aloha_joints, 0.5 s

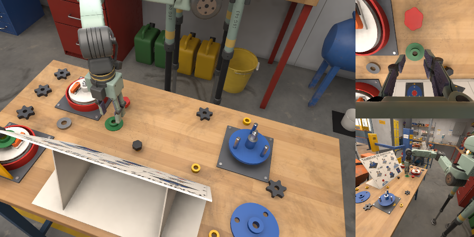R joints 78 101 -87 101 -78 91 -146, 679 -223 59, 0 0 -100, 17 98 0, 45. Torso joints 618. Camera 1168 23 680, -63 -6 -78, -15 99 5
[1.354, 1.771, -1.510, 1.761, -1.361, 1.590, -2.553, 0.37, 0.618]

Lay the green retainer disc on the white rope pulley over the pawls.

[1.353, 1.747, -1.539, 1.770, -1.391, 1.563, -2.549, 0.37, 0.618]
